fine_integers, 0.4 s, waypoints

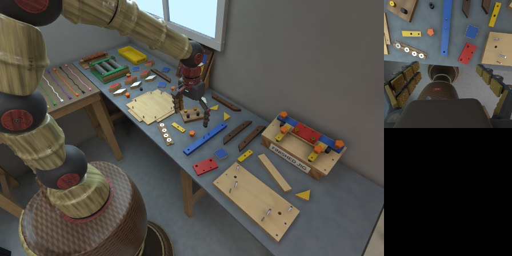R 502 -78 245, 1 0 -100, 5 -100 0, 127. Base. Camera 43 -505 820, 51 48 -71, 67 -74 -1
50218,-7770,24517,-31374,-803,-115,12731,0,0,0

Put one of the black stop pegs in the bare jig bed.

56110,-1367,20681,-31001,-4973,-168,7151,-5,-1,-1
